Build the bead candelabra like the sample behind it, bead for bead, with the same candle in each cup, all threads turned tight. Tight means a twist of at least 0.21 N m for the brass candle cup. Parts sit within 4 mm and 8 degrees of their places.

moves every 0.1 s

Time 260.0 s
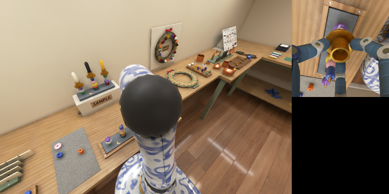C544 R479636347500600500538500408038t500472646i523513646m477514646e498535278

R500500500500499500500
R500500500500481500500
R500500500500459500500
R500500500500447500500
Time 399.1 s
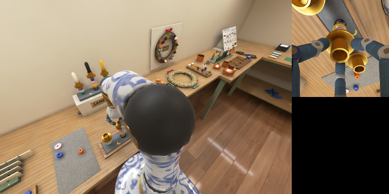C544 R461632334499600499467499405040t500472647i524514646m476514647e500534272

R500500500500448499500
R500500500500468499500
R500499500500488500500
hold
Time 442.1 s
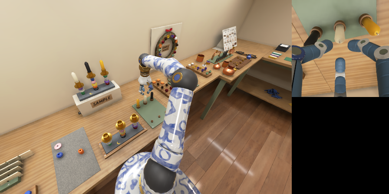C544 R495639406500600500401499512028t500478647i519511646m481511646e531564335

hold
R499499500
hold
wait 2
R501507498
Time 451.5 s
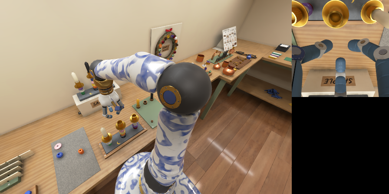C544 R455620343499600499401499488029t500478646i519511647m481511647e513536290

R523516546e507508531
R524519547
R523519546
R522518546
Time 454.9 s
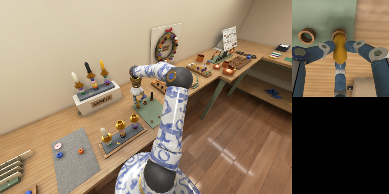C544 R481653395500600500401500487018t500482647i515508648m486508648e526562334

Rt500519489i476487484m522487484
Rt500515493i481489489m518490489
hold
hold
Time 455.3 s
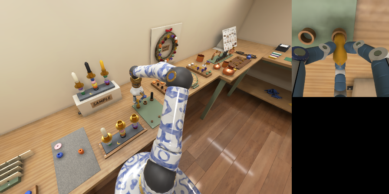C544 R481653395500600500401500487015t500484646i513508646m487507646e526562334

R500492500
R500484500
R500476498
R500471495e502491489
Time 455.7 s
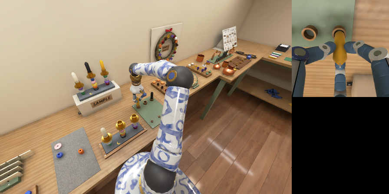C544 R481647395500600500401500487015t500484646i513507646m487507646e526560332

R499469484
R499470473t500516492i480489488m518489488
R498470464t500518491i478487486m521488486
R499471460t500520489i476486483m523486483
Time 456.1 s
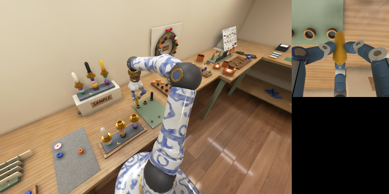C544 R480634384500600501401500487015t500484646i513507646m487507646e526551321

R499470458t500521488i475485482m524486482
R498469457
R498469457499501501500e486476447
R499471459e479479445
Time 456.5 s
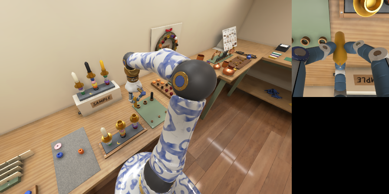C544 R480621366499600501401499487015t500484646i513507646m487507646e522539299

R499477463499500500500e484487454
R498482468e508497474
R500483472
R501485477
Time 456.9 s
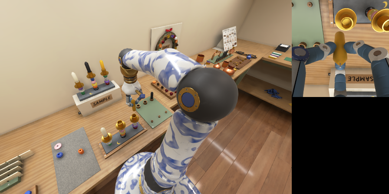C544 R479612352500600501401500488015t500484646i513507646m487507646e524536285

R499490483499501500500
R499495491
Rt500514493i482489489m517489489
hold
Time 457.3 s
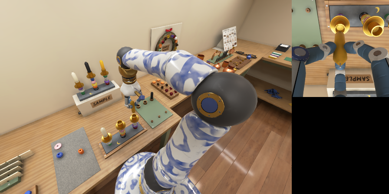C544 R479610348500600500401500488015t500484646i513507646m487507646e529537284

hold
R500505500t500515493
R500512499
R500516499
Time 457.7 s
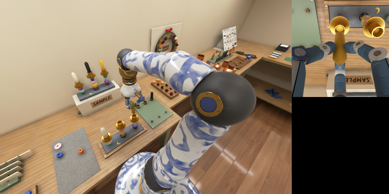C544 R479612347500600500401500488015t500484646i513507646m486507646e529537285

R500517499e496499500
R500513500t500516491i481488488m518489488e495498499
R500510500t500515492i483489489m517489489
R501509500
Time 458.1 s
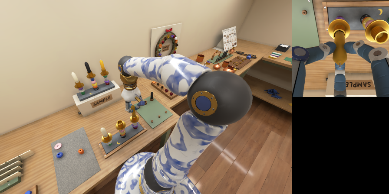C544 R479619347500600500401500488015t500484646i513507646m486507646e527537285

R500510500
R500509501
R500508501
R500505500
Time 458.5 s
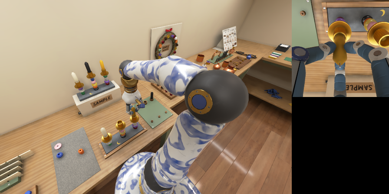C544 R479623347500600500401500488015t500484646i513507646m486507646e526537285

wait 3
Rt500508496i491494495m509494495
Rt500499500i499500500m501500500
Ri501500500m499500500
Rt500499500i501501500m499501500
Rt500499500i502501500m499501500
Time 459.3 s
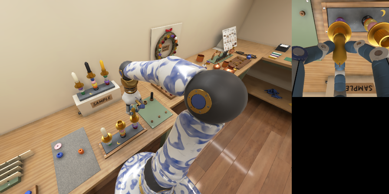C544 R479623347500600500401500488019t500482646i514508647m485508647e526537285

Rt500498500i502501500m498501500
Rt500497499i503502499m497502499
Rt500498500i503502500
Ri503502500m498502500
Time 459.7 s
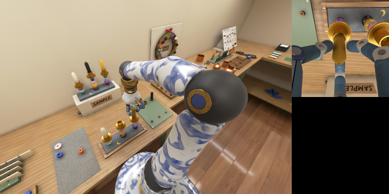C544 R479623347500600500401500488026t500479646i518510646m482510646e526537285

hold
R500496500t500499500m499501501
R500488500
R500476501e506501497
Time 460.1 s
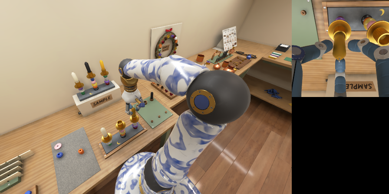C544 R479620347500600500401500488028t500478646i519511647m481511647e527537285

R501463502e507502497
R506466512e498500500
R513483530e478496506
R516500541e472496515
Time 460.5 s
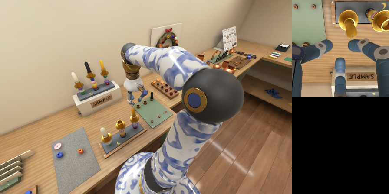C544 R483609356499600500401499489029t500478646i519511647m481511647e525537286

R517510542e490503527
R518517542
R518522544
R517524543
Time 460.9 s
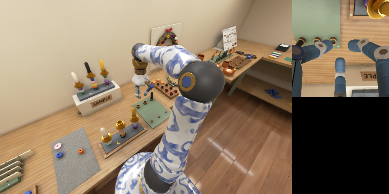C544 R490616374499600499401499488029t500478646i519511647m481511647e527541301

R518525543
R518525543
R518525544
R518524544
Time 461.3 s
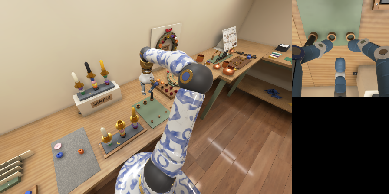C544 R498626393499600499401499488029t500478646i519511647m481511647e533551319

R518524543501499500500
R518524543
R518524542e502533533
R515521536e500530528
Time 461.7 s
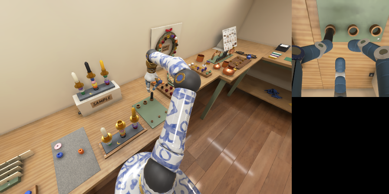C544 R506636411499600499401499487029t500478646i519511647m481511647e534565334

R511516526
R506509516501500499500
R502504507
R501501502
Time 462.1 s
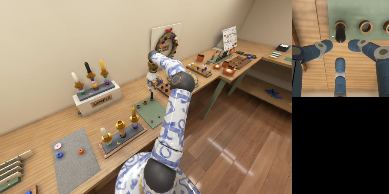C544 R508640416499600500401499487029t500478646i519511647m481511647e533571340

hold
R500500500
R500503500
R499510498
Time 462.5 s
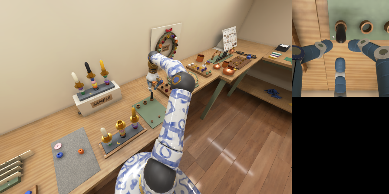C544 R508640416500600500401500487029t500478646i519511647m481511647e533571340

R499518497
R500525498
R500527499
R500521499
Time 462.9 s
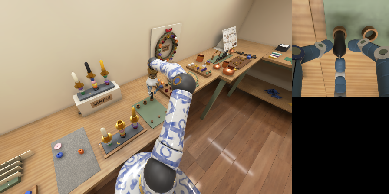C544 R508651416499600500401499487029t500478646i519511647m481511647e534573340

R500513499
R500506500
hold
hold
Rt500504500i496498500m504498500
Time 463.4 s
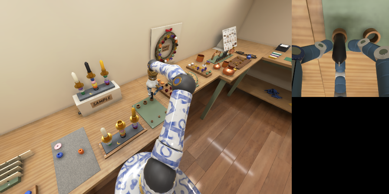C544 R508653416500600500401500487029t500478646i519511647m481511647e535574341

Rm505498500
Rt500504500i496497500m505497500
Rt500504500i496497500m505497500
Rt500504500i496497500m505497500
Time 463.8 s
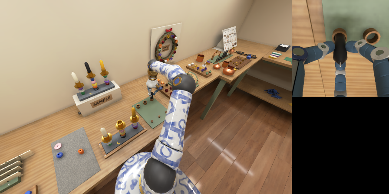C544 R508653416500600500401500487019t500482647i515509647m485509647e535574341

Rt500502499i497498498m504498498
Rt500510495i487493492m513492492
Rt500517490i478488485m522487484
Rt500520488i475486482m525485481
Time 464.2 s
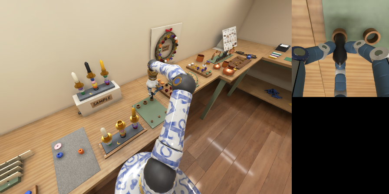C544 R508653416500600500401500487016t500483646i514508646m487508647e535574341

hold
Rt500519490
Ri476486484
hold
R500497500
R500489500
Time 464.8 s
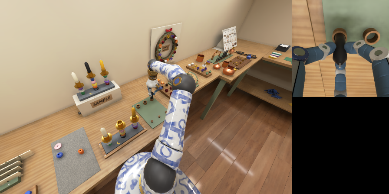C544 R508652416500600500401500487015t500484646i513507645m487507646e535574341

R499479499
R498472496e499491494
R494470489
R486471476
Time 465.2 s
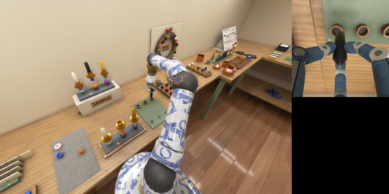C544 R506641412500600500401500487015t500484646i513507645m487507646e534570338

R478474463
R476476457
R475477456
R475477456e495473468
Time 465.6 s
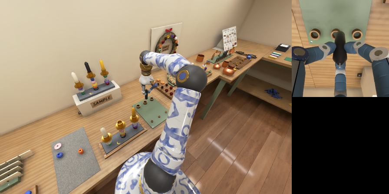C544 R497631397500600501401500487015t500484646i513507645m487507646e532555325

R474476456e494475468
R475476456
R474476455
R474476455
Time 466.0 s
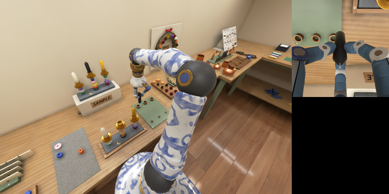C544 R485620375500600501401500487015t500484646i513507645m487507646e528544309

R474476456499500501500
R475476456e476482456
R475478456e477486457
R475483457e496494471
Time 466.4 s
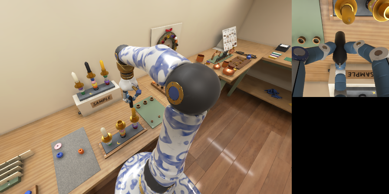C544 R474611357500600501401500488015t500484646i513507645m487507646e517536290

R476487459e517500489
R477488457e524503495
R476491456e518503497
R480495464e511502498
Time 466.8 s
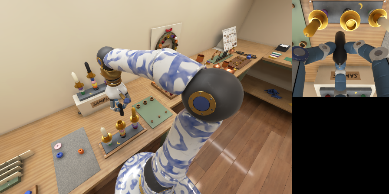C544 R464607341500600501401500488015t500484646i513507645m487507646e525537286

R487497477499501501500
R493498488
hold
hold
